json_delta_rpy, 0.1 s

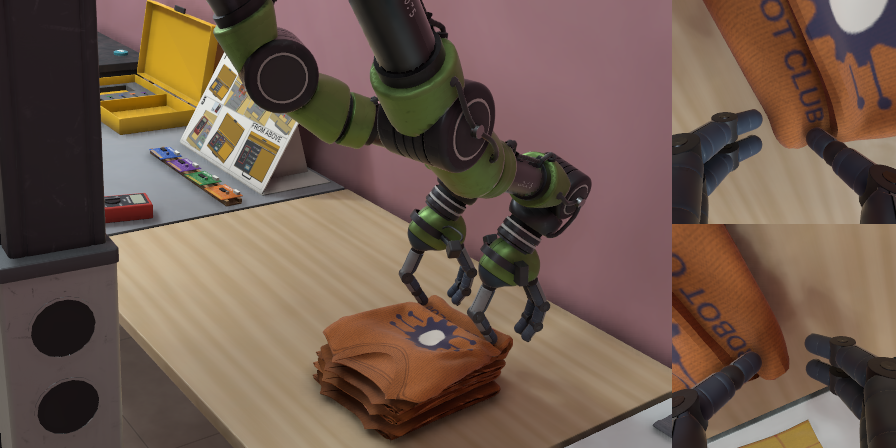R 552 -63 104, 13 -3 -99, 96 -24 13, 34, tips 0 -27 145, 12 25 147, -12 25 147. L 529 78 104, 12 -5 -99, -92 38 -13, 34, tips 0 26 146, 12 -26 147, -12 -25 147. Base. Camera -319 -920 770, 50 77 -39, 85 -52 6

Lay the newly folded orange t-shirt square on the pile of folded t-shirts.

{"right": {"position": {"x": 1.0, "y": 0.0, "z": 4.7}, "rotation": {"roll": 0.0, "pitch": -0.5, "yaw": 0.0}}, "left": {"position": {"x": 0.6, "y": 0.0, "z": 5.1}, "rotation": {"roll": -0.1, "pitch": -0.5, "yaw": 0.0}, "grip": 0.28}}
